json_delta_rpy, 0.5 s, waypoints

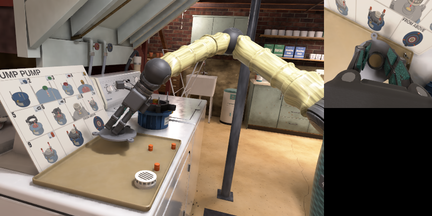R 753 -245 91, 57 1 -82, 2 -100 0, 46. Camera 539 472 342, 8 -97 -24, -99 -10 7

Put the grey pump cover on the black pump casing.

{"arm": {"position": {"x": -44.2, "y": -149.0, "z": 115.8}, "rotation": {"roll": -0.2, "pitch": 0.8, "yaw": -14.8}, "grip": 0.33}}
